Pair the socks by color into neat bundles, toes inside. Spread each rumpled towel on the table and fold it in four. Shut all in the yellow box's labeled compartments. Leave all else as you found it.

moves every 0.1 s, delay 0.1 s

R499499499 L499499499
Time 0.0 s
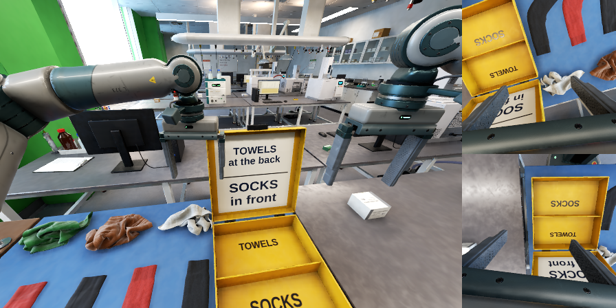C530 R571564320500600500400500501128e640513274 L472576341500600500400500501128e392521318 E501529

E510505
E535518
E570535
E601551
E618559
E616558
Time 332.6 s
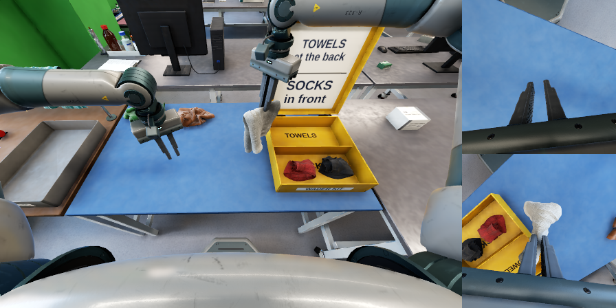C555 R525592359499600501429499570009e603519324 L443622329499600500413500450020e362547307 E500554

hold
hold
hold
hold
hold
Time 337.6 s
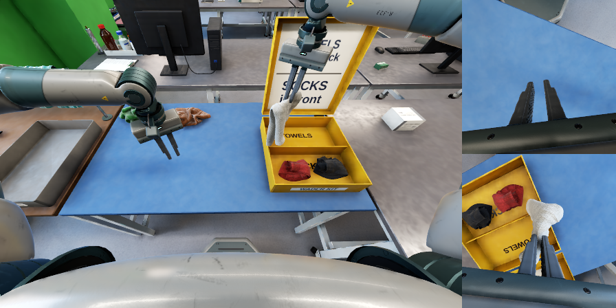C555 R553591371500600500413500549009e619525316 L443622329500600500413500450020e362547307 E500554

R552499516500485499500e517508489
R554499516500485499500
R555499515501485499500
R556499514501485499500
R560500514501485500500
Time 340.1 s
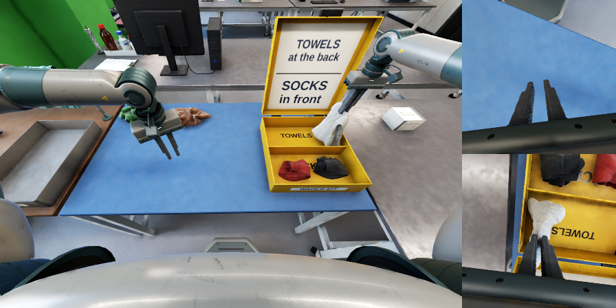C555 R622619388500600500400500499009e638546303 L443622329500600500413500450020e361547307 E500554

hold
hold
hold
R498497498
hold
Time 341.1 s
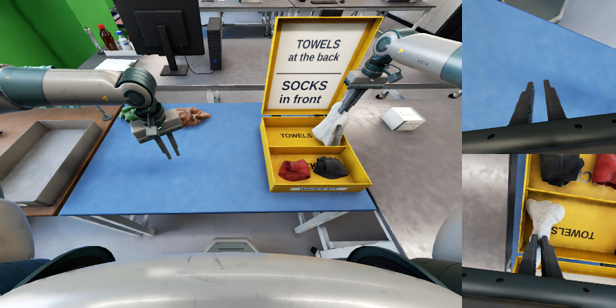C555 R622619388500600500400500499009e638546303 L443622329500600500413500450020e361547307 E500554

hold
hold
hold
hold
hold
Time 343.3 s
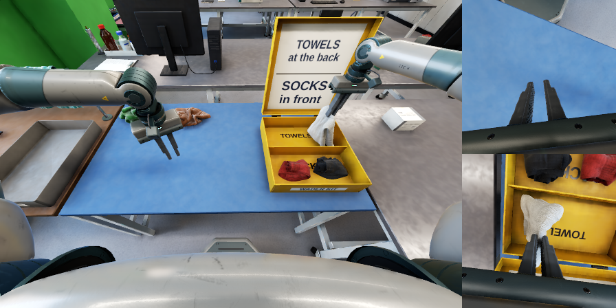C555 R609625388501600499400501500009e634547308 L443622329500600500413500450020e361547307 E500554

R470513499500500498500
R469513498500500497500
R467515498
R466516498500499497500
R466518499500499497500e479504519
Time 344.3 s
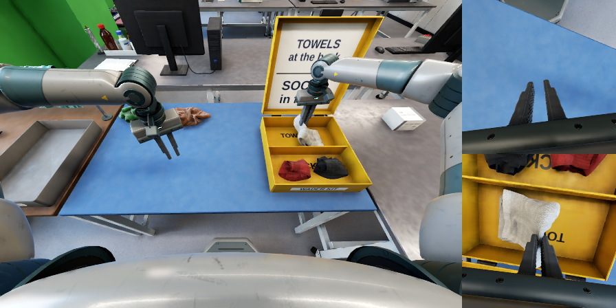C555 R582639388510600500400510500009e620551320 L443622329500600500413500450020e362547307 E500554

R469520498500500496500
R470519498500500496500
R472518499500500496500
R474518499500500496497
R476517499501500496497
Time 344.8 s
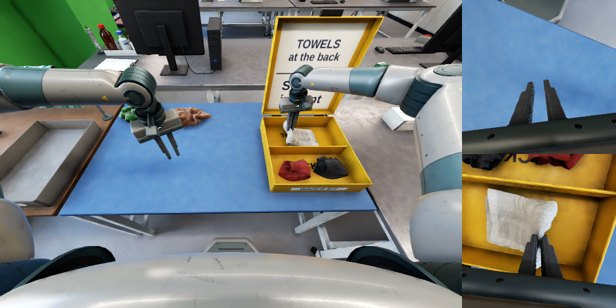C555 R569648388515599499401515500009e610555326 L443622329500600500413500450020e362547307 E500554

R478516499501500496497
R479515499501500496497
R480514499500499497497
R482513499500500497497
R484513499500500497497
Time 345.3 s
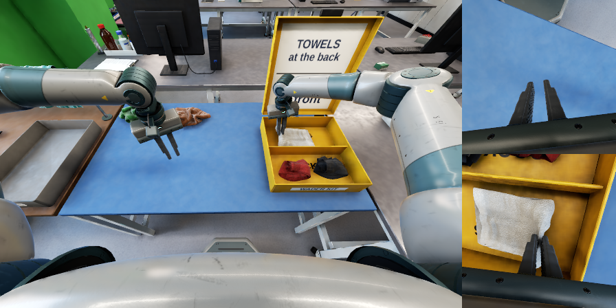C555 R560655388520598500402520500009e602559331 L443622329500600500413500450020e362547307 E500554

R485513498500500497497
R486512498500500497497
R490507499500500498497
hold
hold
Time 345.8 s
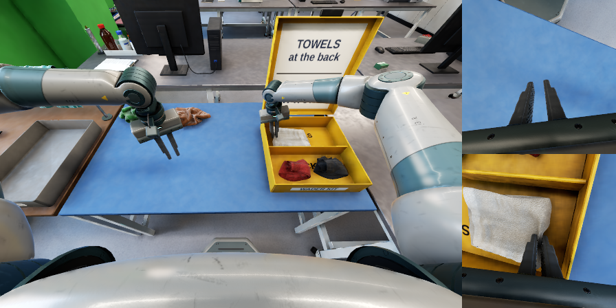C555 R554660387524597499403524501009e595562333 L443622329500600500413500450020e362547307 E500554

hold
hold
R498500499500500504500
R495500499501500507500
R492500498501500511500
R490501498501500514500
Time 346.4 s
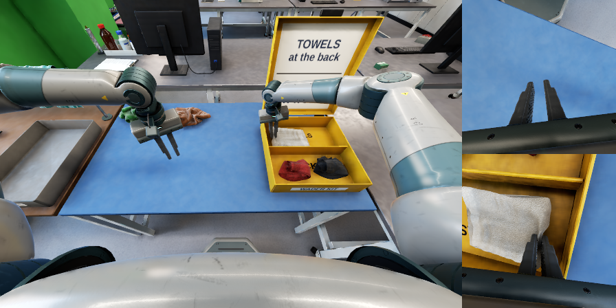C555 R553660388520598500402520501009e598562332 L443622329500600500413500450020e362547307 E500554

R490501498500500514500
R491501498500500513500
R494500499
hold
R498500499500500502497
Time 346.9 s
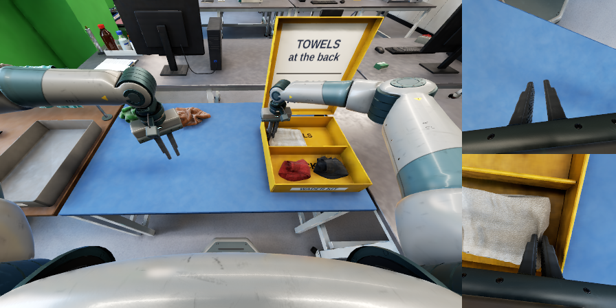C555 R550660387505600500400505501008e603564330 L443622329500600500413500450020e362547307 E500554

R499501499500500501497
R500501499500500501497
R500501499500500501497
hold
R500500499500500501497
hold
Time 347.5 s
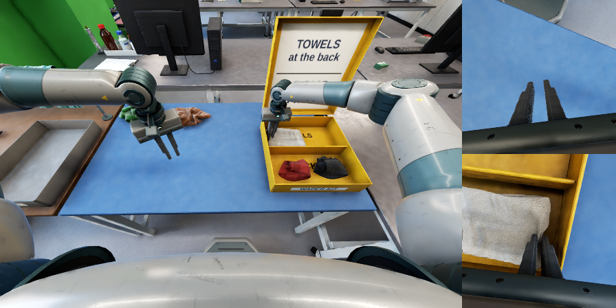C555 R549660387503600500400503501008e603564329 L443622329500600500413500450020e362547307 E500554

R500500499500500500497
R500501499500500500497
R500501499500500500497
R500501499500500501516
hold
hold
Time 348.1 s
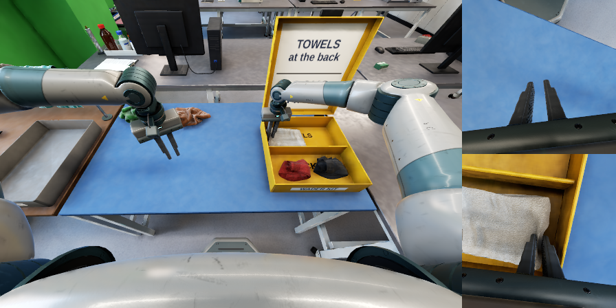C555 R549660387503600500400503501024e603565329 L443622329500600500413500450020e362547307 E500554

R501499499
hold
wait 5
R502500498
hold
hold
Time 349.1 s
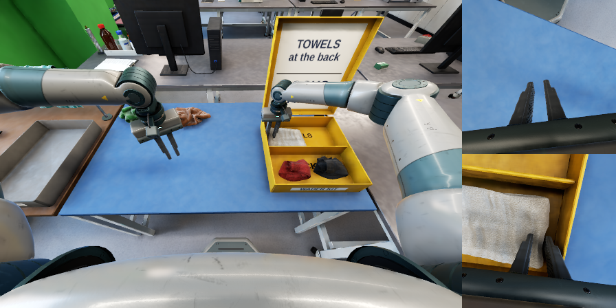C555 R550660387503600500400503501024e604565329 L443622329500600500413500450020e362547307 E500554

hold
hold
R499492499
R497484499501500501500
R496474500
R497469500501500502500e504483499
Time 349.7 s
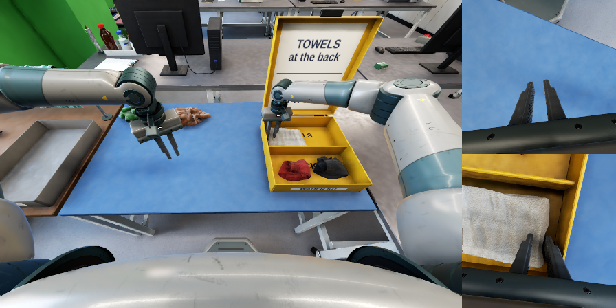C555 R549658387503600500400503501024e605563329 L443622329500600500413500450020e362547307 E500554

R499464499500501502500e503480500
R502462498500503502500
R506460497500504501500
R510460495500504500500
R513462493499504500500
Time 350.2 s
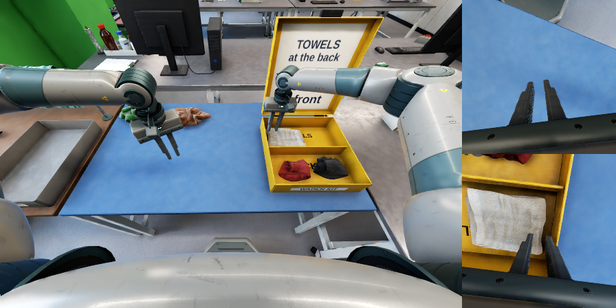C555 R550643387500600501400500504024e609554327 L443622329500600500413500450020e362547307 E500554

R516466493499504500500
R516471493499504500500
R515476494500503500500
R510485495
R505492497500501500500
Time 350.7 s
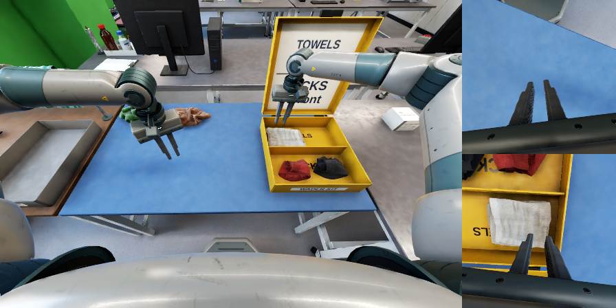C555 R556631384500600500400500509024e615548324 L443622329500600500413500450020e362547307 E500554

hold
hold
hold
hold
R497497497500502500500 L498499509501502500540
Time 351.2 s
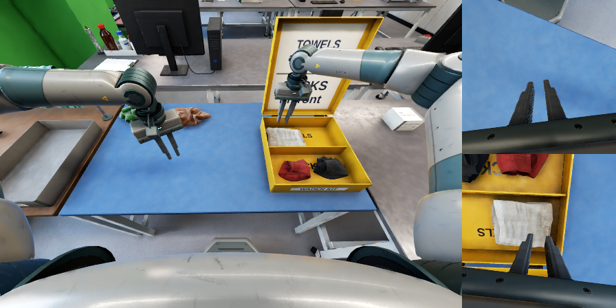C555 R556630384500600500400500510024e615548323 L443622329500600500413500450020e362547307 E500554

R493495495500504500500 L496499519502503500540
R488493493500506500500 L494500529502505501540
R487492492500507500500 L493500533503506501540
R485491491500507500500 L492500537503507501540
R485491491500508500500 L491500540504507501529
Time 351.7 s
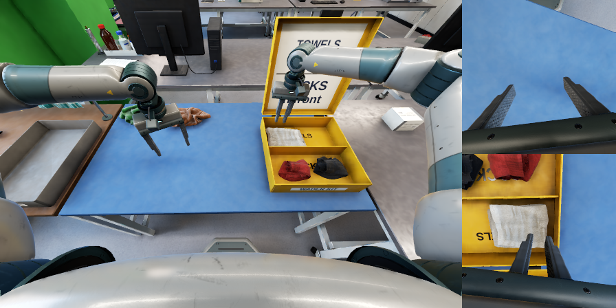C555 R552627382500600500402500517024e614546324 L441622340499600503410501456111e362547308 E500554

R482490490500509500500 L490500545504508501500e505500505
R481489489500510500500e490492505 L489500549505508501500e509499508
R479487489500511500500 L489499553505509501500
R478486488500511501500 L488499556506510501500
R477487487500512501500 L488500559506510501500
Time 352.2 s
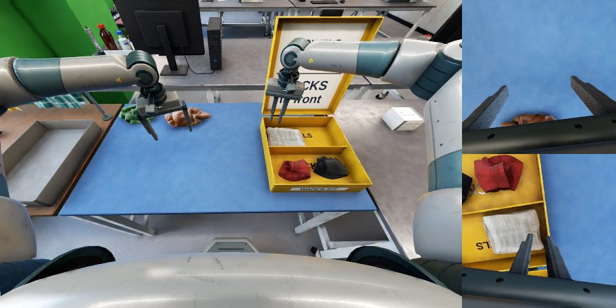C555 R544623378501600500405500531024e610543326 L436622361499600508405502468128e365547311 E500554

R477487487500512501500 L487500560506510502500
R477487487500512500500 L488500560506510502500
R478487487500512500500 L488499559506511502500
R478487487500511500500 L488499557506510501500e519501515
R479487488500511500500 L489499554505509501500
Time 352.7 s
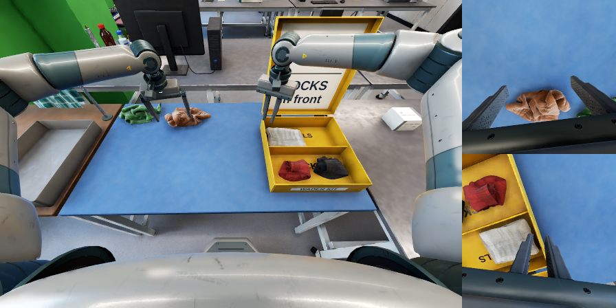C555 R534617372500600501413500549024e606539327 L430623388499599516401501484128e371548316 E500554

R481488489500510500500e488493505 L490499550505508501500
R483489490500509500500e488491505 L491498547505508501500
R485491491499508501500 L492499542505507501500
R486492491499508501500 L493500538505507501500
R487492492500507501500 L494500534504506501500
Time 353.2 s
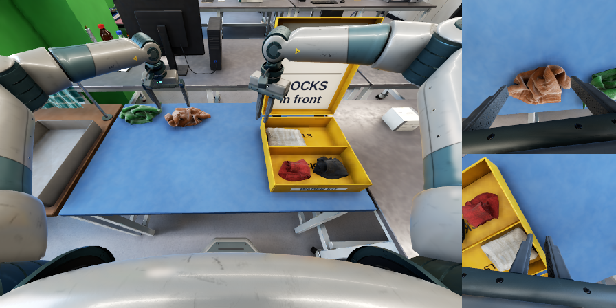C555 R527614369500600500419500559024e602536329 L427623406500598521400501494128e378549321 E500554

R488492493500506500500 L495499530504505501500
R492494495500504500500 L496498520503504501500
L498498510502502501500
hold
R501499498
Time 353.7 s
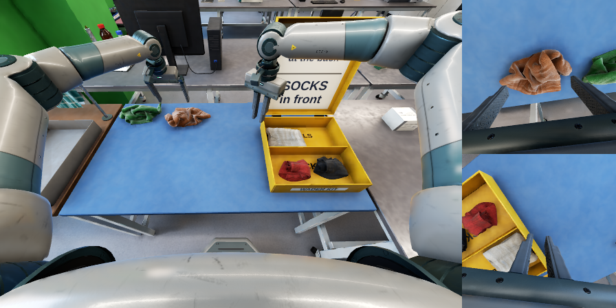C555 R524612367500600500423500563024e600535329 L425623414500597524400500499128e382550323 E500554

hold
hold
L498505491502500500492
L495512483504500500500
L492520475506500500492
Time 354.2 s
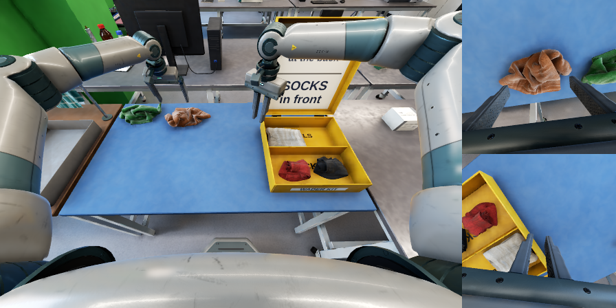C555 R524612367500600500423500563024e600535329 L424625412499597526400500499120e379551322 E500554

L491524474507500500492
L491529477508500500492
L492533481509500500492
L494536487510500499492
L496537492509500499492
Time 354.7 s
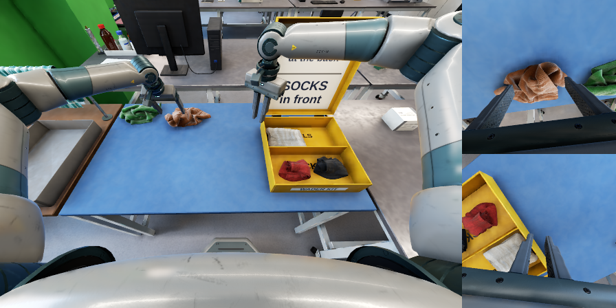C555 R524612367500600500423500563024e600535329 L421638404499593537400500499099e368558313 E500554

L498535499506500500492
L500532506503500500492
L501528511501500500492
L501524513501500500492
L500515509501500500492
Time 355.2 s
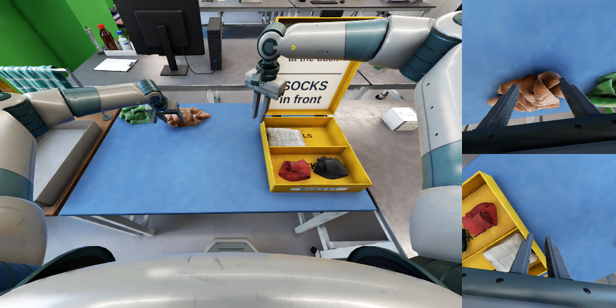C555 R524612367500600500423500563024e600535329 L420651406500591542400500499080e369565313 E500554

L500507504500500500492
L501501500500500500492
L501498499500500500492
L501498499500500500492
L500499499500500500492
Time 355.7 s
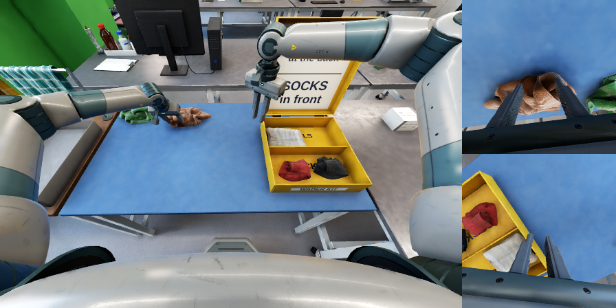C555 R524612367500600500423500563024e600535329 L420653407500591542400500499059e370567314 E500554

L500499499500500500492
L500499499501500500492
L500498499501500500492
L501498499500500500492
L501498499500500500492
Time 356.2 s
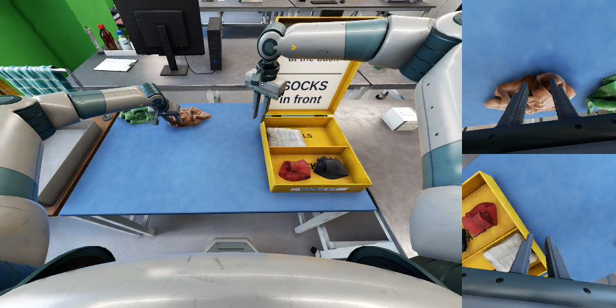C555 R524612367500600500423500563024e600535329 L420653407500590543400500499040e370567314 E500554

L501499499500500500492
L501499499500500501493
L500499499500500501495
L501501500
L501503501
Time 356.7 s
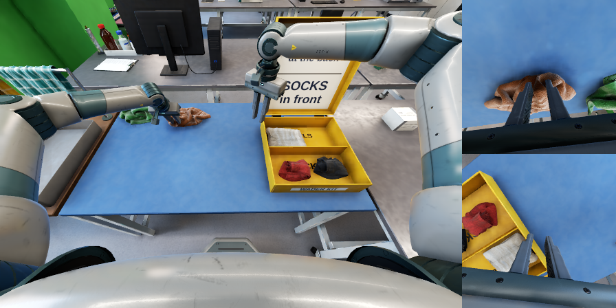C555 R524612367500600500423500563024e600535329 L420653408499591542400500499027e370567314 E500554

L501506503
L501508504
L501509504
L501509503
L501508503
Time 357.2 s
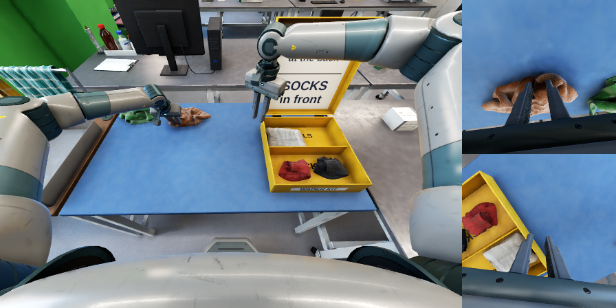C555 R524612367500600500423500563024e600535329 L420657409499591542400500499027e372569315 E500554

L501506502
hold
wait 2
L501499499
L501499499500500500492
hold
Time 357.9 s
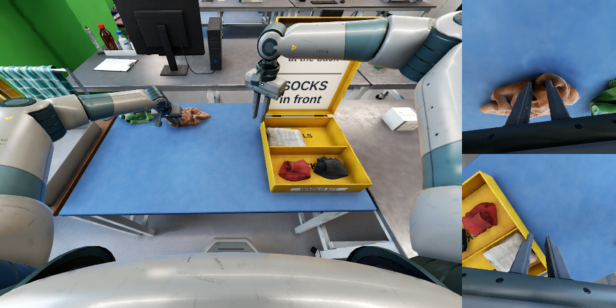C555 R524612367500600500423500563024e600535329 L420659410499591542400500499027e373570316 E500554

L500499499500500500492
hold
L500499499501500500495
hold
L501499499500500500497
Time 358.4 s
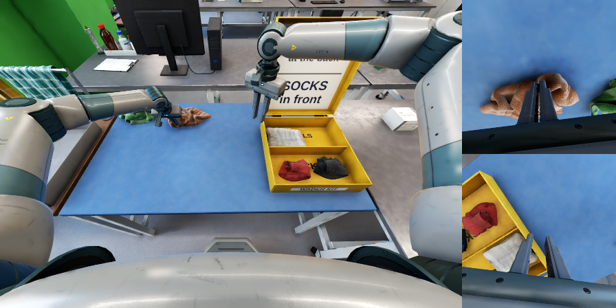C555 R524612367500600500423500563024e600535329 L420659410499590543400500499004e373570316 E500554

hold
hold
hold
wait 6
L501493498
L501486497
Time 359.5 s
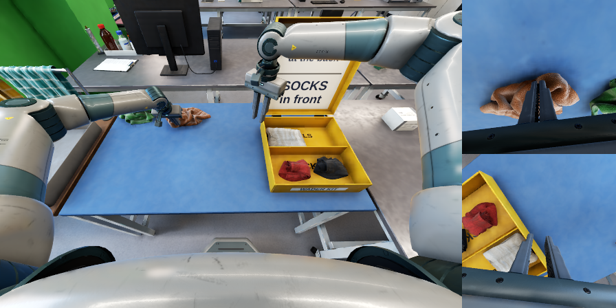C555 R524612367500600500423500563024e600535329 L420659410499591542400500499003e373570316 E500554

L501479496
L501476495
L502473493498500500500
L503470492496500500500
L504467491493500500500
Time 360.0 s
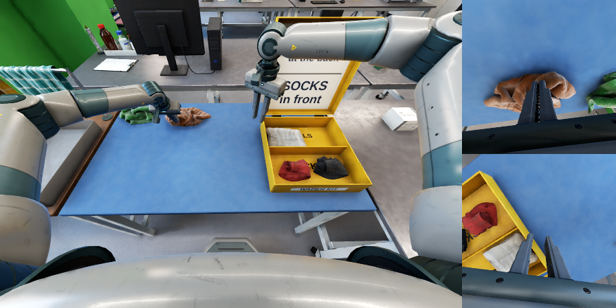C555 R524612367500600500423500563024e600535329 L421651409499591542400500499003e371565315 E500554

L504468490491500500500
L504469491491500500500
L504473491491500500500
L504476492492500500500
L504480493494500500500
